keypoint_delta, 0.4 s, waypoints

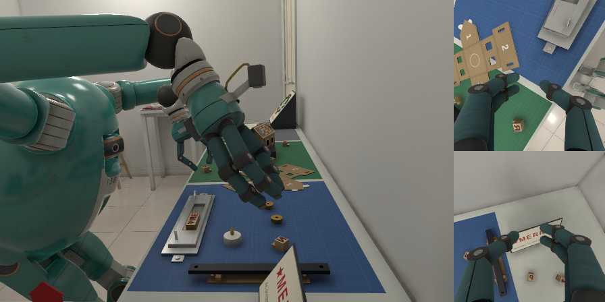R 43 151 377, 52 79 -33, -38 -13 -92, 33, tips 0 -26 145, 12 25 147, -12 25 147. L -100 299 974, 38 90 -19, -90 31 -32, 32, tips 0 26 145, 12 -24 147, -12 -24 147. Base. Camera 379, -2 26 96, 100 6 0

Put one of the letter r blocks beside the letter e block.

R500500500502501505499499496t500500500i500500499m500500499 L545501602410507548416538545t500500500i500500500m500500500
